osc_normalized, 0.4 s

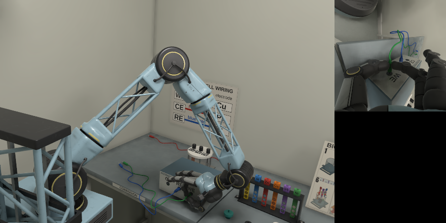R 475 -271 853, 11 75 -65, 12 64 76, 3, tips 0 -14 157, 30 95 176, 0 12 160, -30 95 176. Base. Camera -601 -666 1597, 86 40 -31, 44 -90 5

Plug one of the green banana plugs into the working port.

[0.040, -0.007, 0.000, 0.000, 0.000, 0.000, 1.00, 0.000, 0.000, 0.000, 0.000, 0.000, 0.000, 0.000, 0.000, 0.000, 0.000, 0.000, 0.000, 0.000, 0.000, 0.000]
